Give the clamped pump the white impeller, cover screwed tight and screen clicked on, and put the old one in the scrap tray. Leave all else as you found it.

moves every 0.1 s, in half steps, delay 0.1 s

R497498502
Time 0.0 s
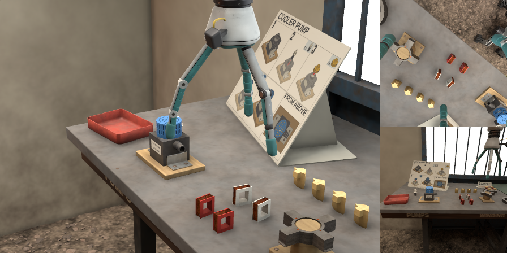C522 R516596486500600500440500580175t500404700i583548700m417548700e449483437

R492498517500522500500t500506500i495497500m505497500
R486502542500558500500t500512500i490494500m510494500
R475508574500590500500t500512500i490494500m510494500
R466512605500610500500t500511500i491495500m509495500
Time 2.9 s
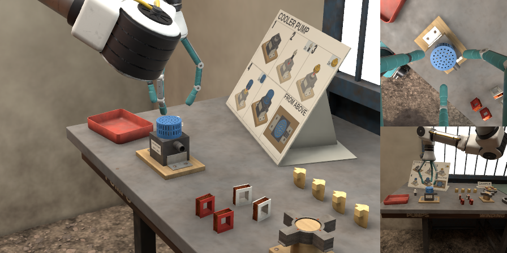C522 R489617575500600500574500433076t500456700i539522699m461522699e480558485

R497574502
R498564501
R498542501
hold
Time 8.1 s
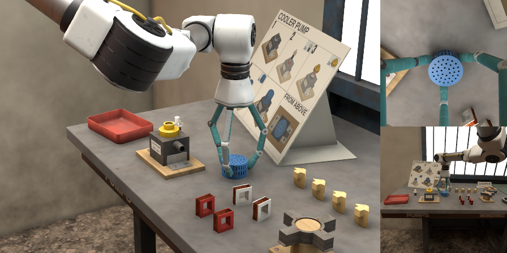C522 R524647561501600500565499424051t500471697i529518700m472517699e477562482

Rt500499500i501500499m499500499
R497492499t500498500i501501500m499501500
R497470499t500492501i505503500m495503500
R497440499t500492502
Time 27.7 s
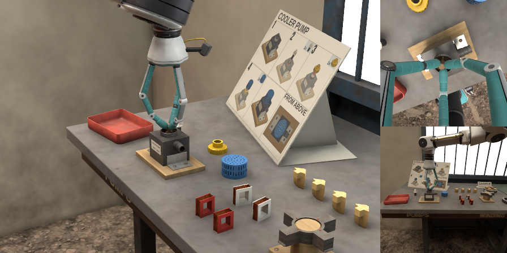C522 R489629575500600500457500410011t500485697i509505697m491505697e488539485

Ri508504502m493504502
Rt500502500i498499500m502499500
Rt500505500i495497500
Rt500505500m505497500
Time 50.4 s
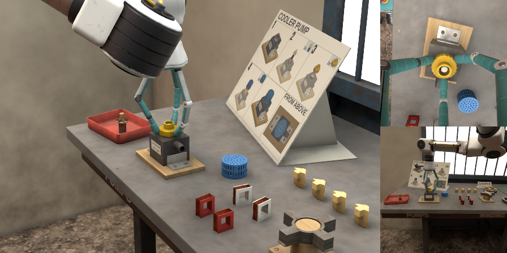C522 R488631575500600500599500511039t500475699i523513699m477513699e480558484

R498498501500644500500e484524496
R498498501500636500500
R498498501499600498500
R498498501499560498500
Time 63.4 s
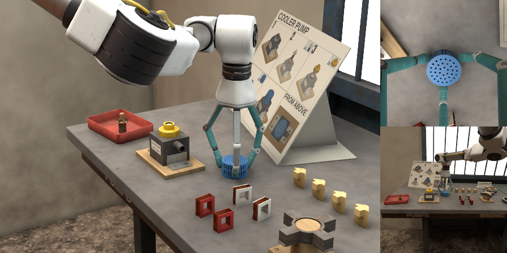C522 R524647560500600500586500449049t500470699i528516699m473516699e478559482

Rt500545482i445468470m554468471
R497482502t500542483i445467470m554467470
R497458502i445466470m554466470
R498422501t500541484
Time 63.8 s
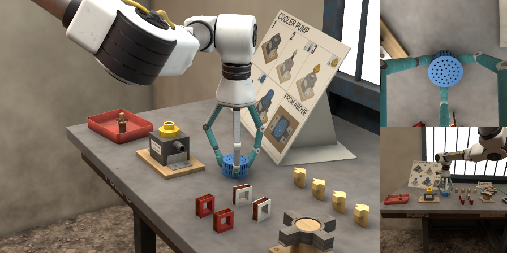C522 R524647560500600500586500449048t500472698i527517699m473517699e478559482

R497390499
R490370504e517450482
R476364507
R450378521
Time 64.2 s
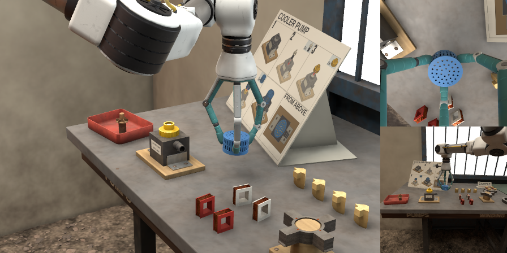C522 R523628561501600500586499449048t500472698i527517699m473517699e481552479

R418408534
R390444546
R372470552
R366490556
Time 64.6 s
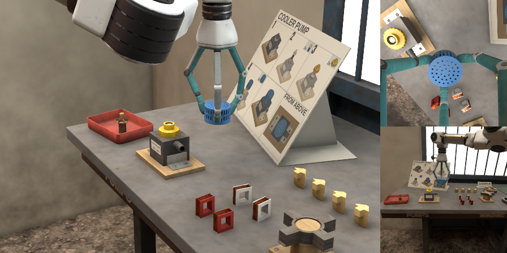C522 R512617565501600500586499449048t500472698i527517699m473517699e482550479

R366506556
R384524548
R418546534
R452550518
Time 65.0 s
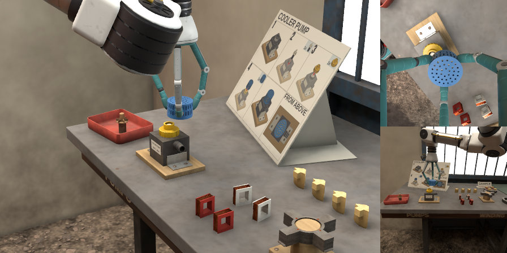C522 R491620574501600500586499449048t500472698i527517699m473517699e480557484

R476538507
R492520502501500502500
R496506500
hold
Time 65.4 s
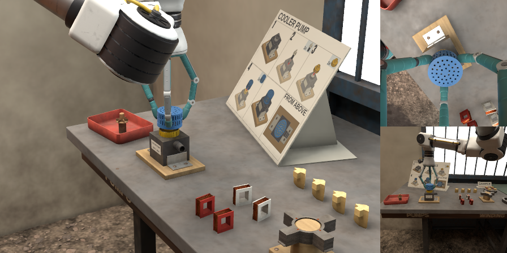C522 R489625575500600500586500449048t500472698i527517699m473517699e479560484

hold
R496502500
R495508503
R495514503e501498497
R495518503t500540485i445466469m555467470
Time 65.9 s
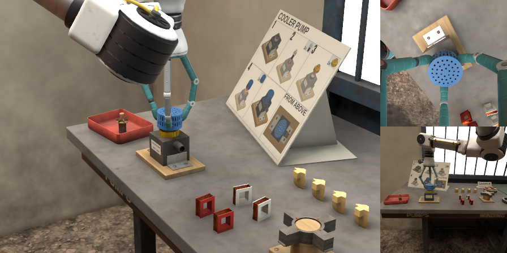C522 R488626575500600500586500449048t500472698i527517699m473517699e479560484

R497520502
R497520499
R497522499
R496524500
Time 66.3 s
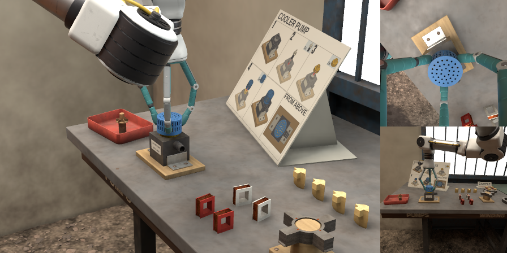C522 R488629575500600500586500449048t500472698i527517699m473517699e479560484

R496522500
R496522500
R497522499i446468470m554468470
R497520499t500543483i447468472m554468472
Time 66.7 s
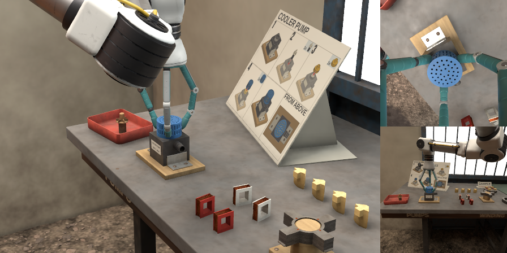C522 R488631575500600500586500449048t500471698i526517698m473516699e478561484

R497510499
R497500499
R497494499
R497488499
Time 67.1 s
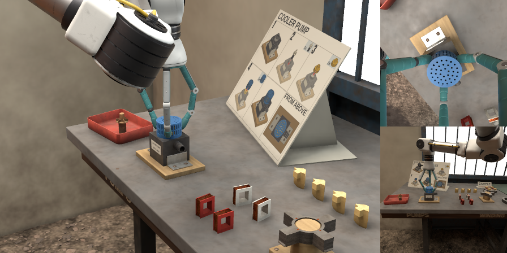C522 R488631575500600500586500449048t500471698i526517698m473516698e478561484

hold
hold
hold
R496494500t500533489i458475482m542475482
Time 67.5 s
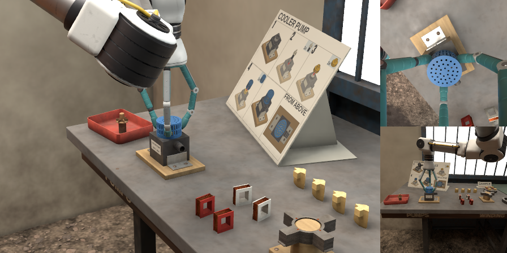C522 R488630575500600500586500449048t500471698i526517698m473516699e478561484

R496496500t500512497i485491496m515491496
Rt500499500i501500500m499500500
R497498502500500500500t500499500i501500500m499501500
Rt500499500i501501500m499501500
R498498501t500498500i501501500m499501500
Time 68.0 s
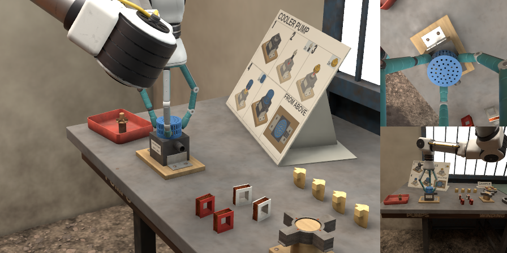C522 R488630575500600500586500449053t500469698i529518699m471517699e478561484

Rt500494500i504502500m496502500
R497494499t500487501i510505500m490505500
R497474499t500488501i510504500
R497446499
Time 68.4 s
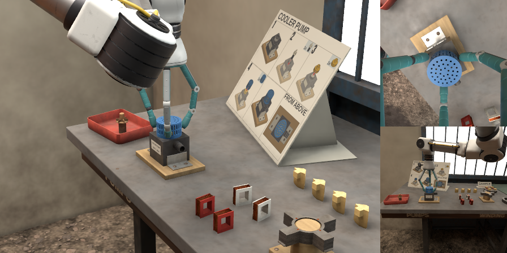C522 R488630575500600500586500449064t500462698i533520699m466520699e478561484

R498412501
R497388499
R500380500
R499390498m499500501e526446500
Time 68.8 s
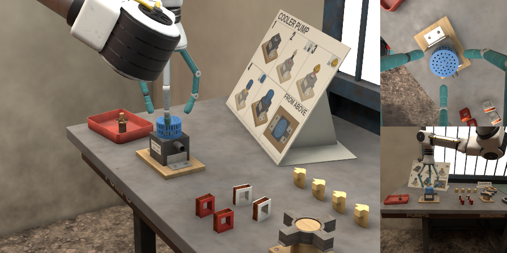C522 R488620575500600500586500449078t500455699i540523699m460523699e480558485

R497422499e522452498
R497454499
hold
Rt500499501
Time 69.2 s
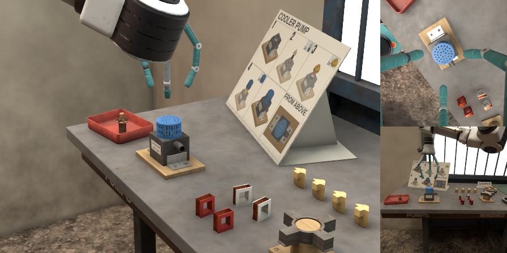C522 R489606575500600500586500449079t500455699i540523699m459523700e484551485

hold
hold
hold
hold
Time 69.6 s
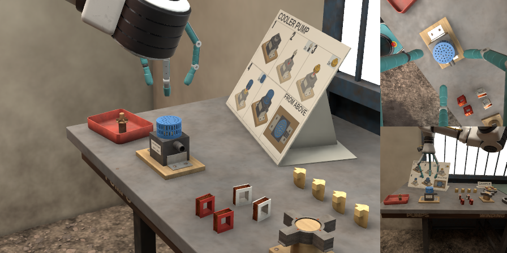C522 R489605575500600500586500449080t500453700i540523699m459523700e484550485

hold
hold
hold
hold
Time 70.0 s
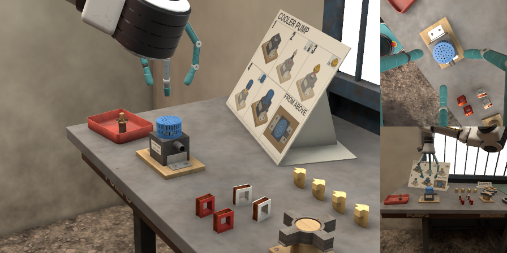C522 R489605575500600500586500449080t500453700i540523699m459523700e484550485

done
